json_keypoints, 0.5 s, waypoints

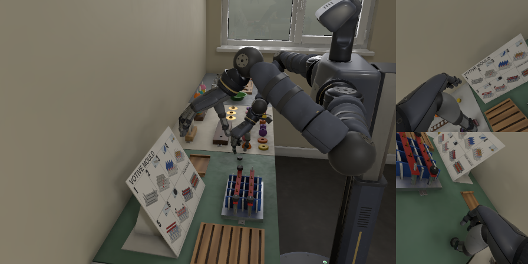R 380 -210 64, 0 -1 -100, 81 59 -1, 23, tips 15 21 124, 15 74 126, 6 44 74, -10 40 66, -21 39 59. L 449 399 427, 0 0 -100, -100 0 0, 96, tips 15 12 123, 21 -106 124, 4 -106 125, -13 -107 122, -28 -104 102. Base. Camera 319 1250 813, 16 -90 -41, -98 -17 -1
{"right": {"points": [380.4, -208.6, 184.1, 362.5, -222.2, 64.3, 397.2, -197.1, 63.9], "thumb": [15.2, 20.8, 124.3], "index": [15.1, 73.6, 125.7], "middle": [6.1, 43.7, 74.3], "ring": [-9.7, 40.5, 66.1], "little": [-21.0, 39.1, 59.3]}, "left": {"points": [448.5, 398.9, 546.9, 390.6, 398.7, 426.8, 506.6, 398.7, 426.9], "thumb": [15.1, 12.0, 123.1], "index": [21.1, -105.7, 124.2], "middle": [4.0, -106.2, 125.3], "ring": [-12.5, -106.9, 121.5], "little": [-28.1, -104.4, 102.2]}, "base": [0.0, 0.0, 0.000]}

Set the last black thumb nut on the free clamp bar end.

{"right": {"points": [383.0, -230.4, 159.7, 367.7, -245.9, 39.7, 397.9, -215.7, 39.6], "thumb": [15.3, 20.7, 124.3], "index": [15.0, 73.7, 125.7], "middle": [5.7, 43.0, 73.8], "ring": [-9.7, 40.5, 65.5], "little": [-21.6, 39.0, 59.3]}, "left": {"points": [449.6, 399.6, 546.4, 391.6, 399.5, 426.4, 507.6, 399.5, 426.4]}}
